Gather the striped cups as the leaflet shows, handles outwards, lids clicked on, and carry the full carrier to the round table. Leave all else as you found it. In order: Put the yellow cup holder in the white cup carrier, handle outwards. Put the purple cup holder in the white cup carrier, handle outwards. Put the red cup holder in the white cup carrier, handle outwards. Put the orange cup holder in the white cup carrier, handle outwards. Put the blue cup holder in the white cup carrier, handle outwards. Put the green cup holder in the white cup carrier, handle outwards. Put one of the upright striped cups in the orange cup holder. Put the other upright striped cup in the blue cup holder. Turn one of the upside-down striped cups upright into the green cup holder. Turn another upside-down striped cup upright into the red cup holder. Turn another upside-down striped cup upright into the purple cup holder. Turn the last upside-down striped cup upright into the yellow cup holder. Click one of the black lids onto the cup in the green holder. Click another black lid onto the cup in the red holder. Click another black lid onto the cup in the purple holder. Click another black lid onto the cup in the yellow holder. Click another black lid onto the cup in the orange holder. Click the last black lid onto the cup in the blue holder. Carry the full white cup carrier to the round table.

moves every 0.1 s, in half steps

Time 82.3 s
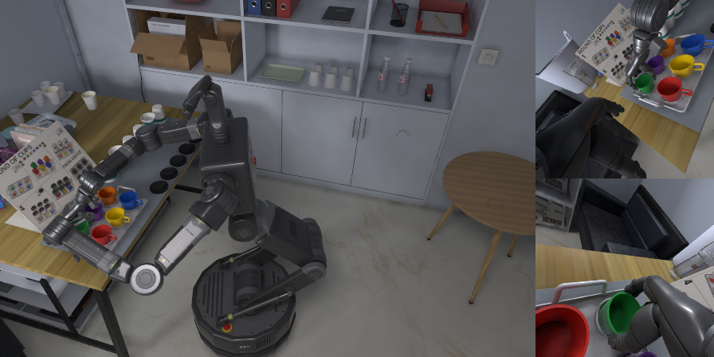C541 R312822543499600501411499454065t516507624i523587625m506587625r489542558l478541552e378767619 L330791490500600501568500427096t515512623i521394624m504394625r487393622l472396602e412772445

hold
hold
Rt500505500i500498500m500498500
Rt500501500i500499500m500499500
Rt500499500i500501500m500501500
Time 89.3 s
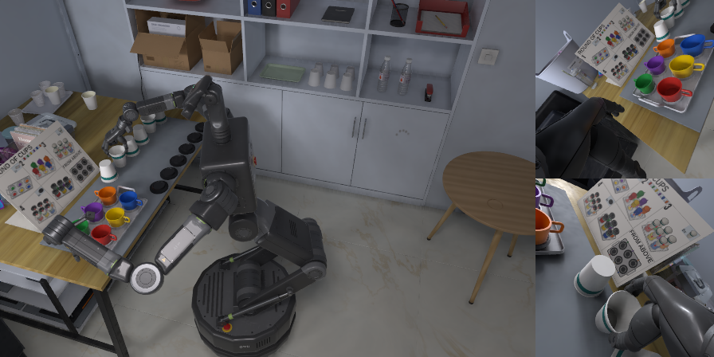C541 R322815658500600501405500469062t516510624i524586626m506587625r491540563l479539557e419758686 L330791490500600500568500427096t515512623i521394624m504394625r487393622l472396602e412772445

R502452501t500516499i499492500m500492500e497480503
R502432501t500510500i500495500m500494500r500500497l501501498
R502412496t500506500i500497500m500497500r500500497l500500498
R504398486t500503500i500499500m500498500l500500498
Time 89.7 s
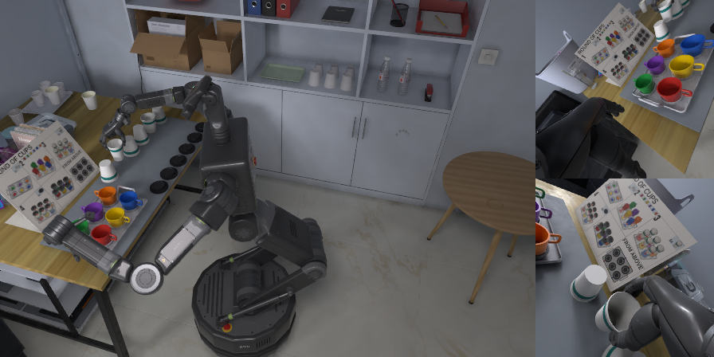C541 R322805658500600501405500469059t515511625i523585626m506586625r491540560l479540554e420754687 L331791490500600500568500427096t515512623i521394624m504394625r487393622l472396602e412772445

R506406466t500501500m500499500r499501498l500501498
R506430433t499500500i501500500r499502500l500501500
R507458405i500501500m500500499r500501501l500500501
R508478393t500499500i500501500r500500503l500499503e467492480
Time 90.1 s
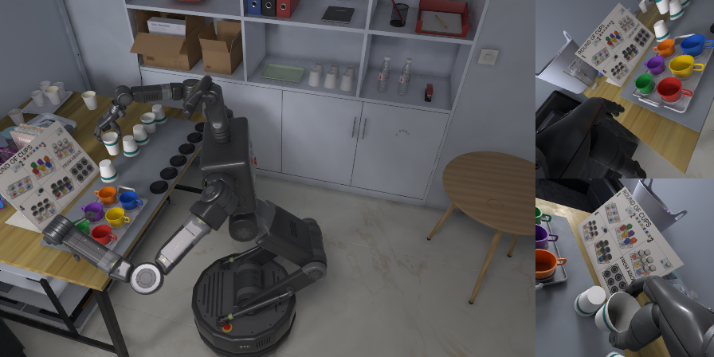C541 R323788646500600501405500469061t515509625i524586626m506586625r490542559l478541553e416750685 L331791490500600500568500427096t515512623i521394624m504394625r487393622l472396602e412772445

R509492389t501501500i500499500m500499500r500499503e462494476
R511498390r500499503l501499503
R511502390498500499500t500501500
R508502391r500500502
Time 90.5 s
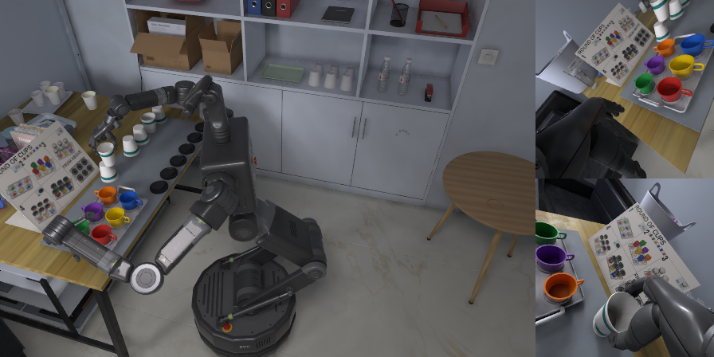C541 R324788624500600500405500469062t516509625i524586625m506586625r490540562l479540557e408750680 L331791490500600500568500427096t515512623i521394624m504394625r487393622l472396602e412772445

R508506391l500500501
R509514394l500500501e451504456
R510522402r500500501
R508524412l500500501
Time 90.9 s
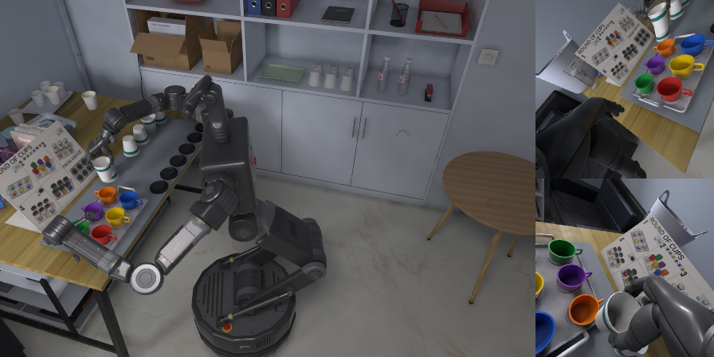C541 R326791602500600500405500469062t515509625i524586625m506586625r490541564l479539558e398751671 L330791490500600500568500427096t515512623i521394624m504394625r487393622l472396602e412772445

R506522433
R505516450
R503508471
hold
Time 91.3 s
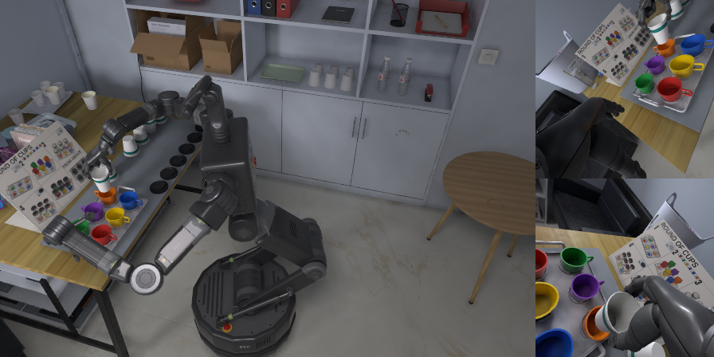C541 R326795591500600500405500469062t515508625i524586625m506586625r490541564l478539558e393754665 L330791490500600500568500427096t515512623i521394624m504394625r487393622l472396602e412772445

Rr500500501
hold
hold
R502498501
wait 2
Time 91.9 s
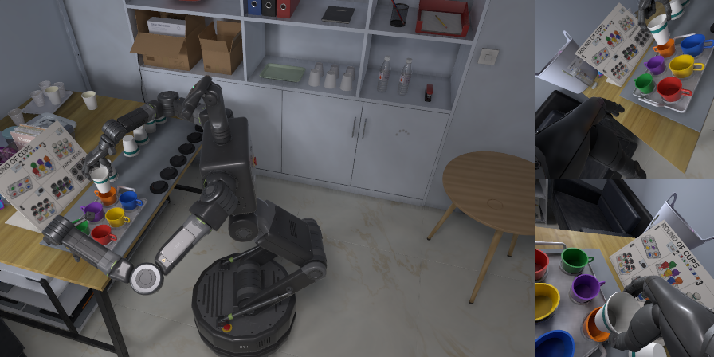C541 R326795591500600500405500469063t515508625i524586625m506586625r490541565l478539558e393754665 L331791490500600500568500427096t515512623i521394624m504394625r487393622l472396602e412772445

R503498503
hold
hold
hold
R502516501
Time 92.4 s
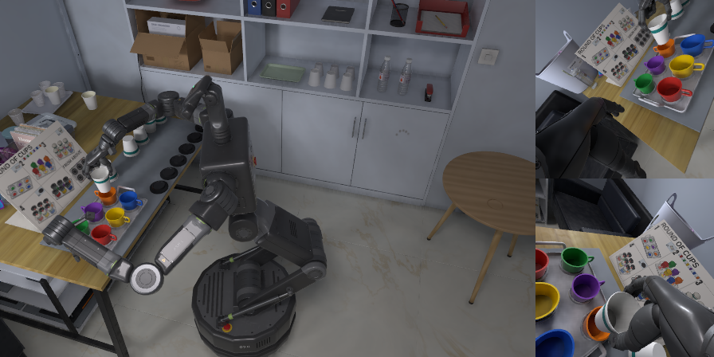C541 R326795592500600500405500469063t515508625i524586625m506586625r490541565l478539558e393754665 L331791490500600500568500427096t515512623i521394624m504394625r487393622l472396602e412772445

R502534501502500501500
R504548500
R504550500502500501500
R504552500502500501500e501516498
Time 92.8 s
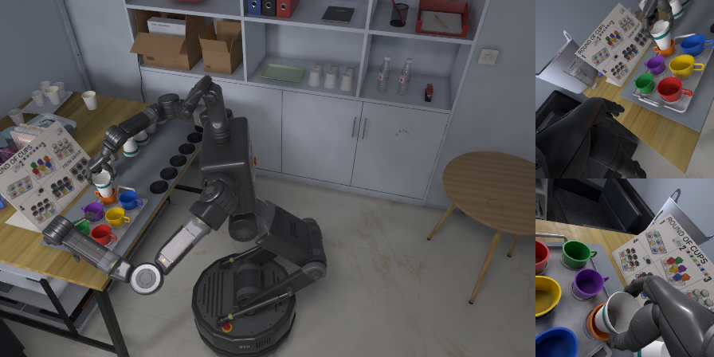C541 R327803591500600501405500469063t515508625i524586625m506586625r490541565l478539558e394758665 L330791490500600500568500427096t515512623i521394624m504394625r487393622l472396602e412772445

R502546501
R502540501
R502534501
R502518501
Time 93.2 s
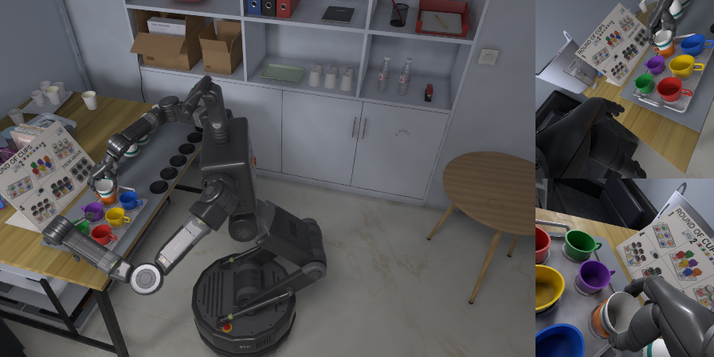C541 R327812591500600502405500469063t515508625i524586625m506586625r490541565l478539558e394761665 L331791490500600501568500427096t515512623i521394624m504394625r487393622l472396602e412772445

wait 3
Rt500501500i499500500
Rt500501500i500499500m500499500
Rt500499500i500501500m500501500
Rt500498500i500502500m500502500
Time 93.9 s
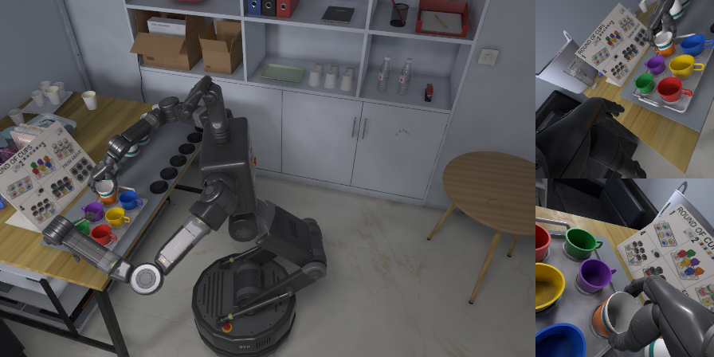C541 R327813591500600501405500469064t515507625i524586625m506587625r490541565l478539558e394761665 L331791490500600500568500427096t515512623i521394624m504394625r487393622l472396602e412772445

Rt500497500i500503500m500503500
Rt500497500i500503500m500503500
Rt500492500i500509500m500508500
Rt500489500i500511500m500511500r500500501l500500501
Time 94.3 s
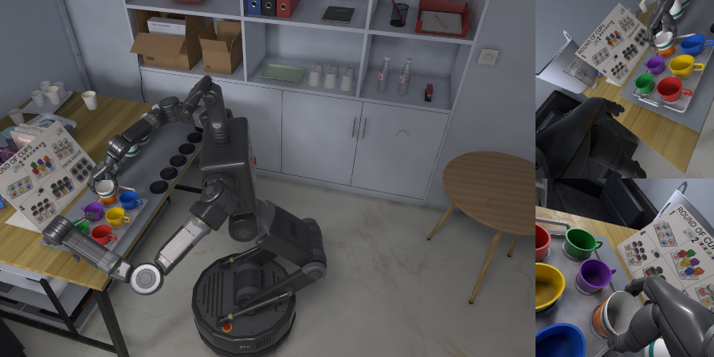C541 R327813591500600501405500469074t515503625i524591626m506592625r490541565l478539558e394761665 L331791490500600500568500427096t515512623i521394624m504394625r487393622l472396602e412772445

hold
Rm500504500
hold
hold
R502490501
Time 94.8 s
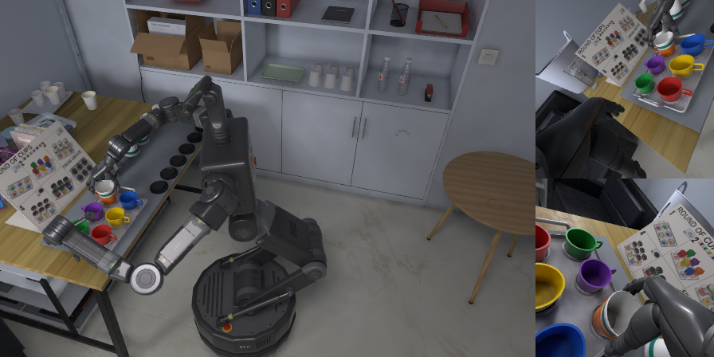C541 R327813591500600502405500469091t515494625i524600626m507600625r490541566l478539559e394761665 L331791490500600500568500427096t515512623i521394624m504394625r487393622l472396602e412772445

R502472501
R503454514
R505442535500502500500
R510448565500504500500
